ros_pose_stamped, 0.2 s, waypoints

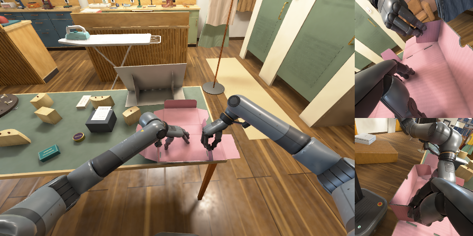R 484 -130 78, -36 -2 -93, -6 100 0, 0, tips 17 41 123, 24 54 124, 6 55 125, -14 43 57. L 536 28 16, 1 -3 -100, -42 91 -3, 96, tips 18 11 122, 29 -106 123, 6 -109 124, -18 -106 121. Base. Head 3 46. Camera 124 5 627, 70 3 -71, 5 -100 0
right_pose: {position: {x: 0.4836, y: -0.1298, z: 0.0784}, orientation: {x: 0.029, y: -0.983, z: 0.006, w: 0.183}}
right_gripper: {position: 0.0000}
right_thumb: {thumb_x: 0.0170, thumb_y: 0.0410, thumb_z: 0.1231}
right_index: {index_x: 0.0241, index_y: 0.0539, index_z: 0.1238}
right_middle: {middle_x: 0.0056, middle_y: 0.0549, middle_z: 0.1254}
right_ring: {ring_x: -0.0135, ring_y: 0.0428, ring_z: 0.0567}
left_pose: {position: {x: 0.5355, y: 0.0280, z: 0.0164}, orientation: {x: 0.213, y: -0.977, z: 0.014, w: 0.000}}
left_gripper: {position: 0.0960}
left_thumb: {thumb_x: 0.0176, thumb_y: 0.0109, thumb_z: 0.1217}
left_index: {index_x: 0.0291, index_y: -0.1063, index_z: 0.1234}
left_middle: {middle_x: 0.0056, middle_y: -0.1089, middle_z: 0.1243}
left_ring: {ring_x: -0.0179, ring_y: -0.1065, ring_z: 0.1210}
base: {forward: 0.0000, left: 0.0000, turn_left: 0.000}
head: {pan: 0.050, tilt: 0.798}

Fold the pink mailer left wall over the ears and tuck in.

right_pose: {position: {x: 0.5050, y: -0.1298, z: 0.0620}, orientation: {x: 0.028, y: -0.970, z: 0.012, w: 0.243}}
right_thumb: {thumb_x: 0.0206, thumb_y: 0.0681, thumb_z: 0.1099}
right_index: {index_x: 0.0232, index_y: 0.0416, index_z: 0.1184}
right_middle: {middle_x: 0.0056, middle_y: 0.0388, middle_z: 0.1154}
right_ring: {ring_x: -0.0135, ring_y: 0.0431, ring_z: 0.0568}
left_pose: {position: {x: 0.5330, y: 0.0296, z: -0.0028}, orientation: {x: 0.208, y: -0.978, z: 0.003, w: 0.015}}
left_gripper: {position: 0.0870}
left_thumb: {thumb_x: 0.0173, thumb_y: 0.0071, thumb_z: 0.1225}
left_index: {index_x: 0.0286, index_y: -0.1057, index_z: 0.1237}
left_middle: {middle_x: 0.0056, middle_y: -0.1080, middle_z: 0.1258}
left_ring: {ring_x: -0.0180, ring_y: -0.1066, ring_z: 0.1210}
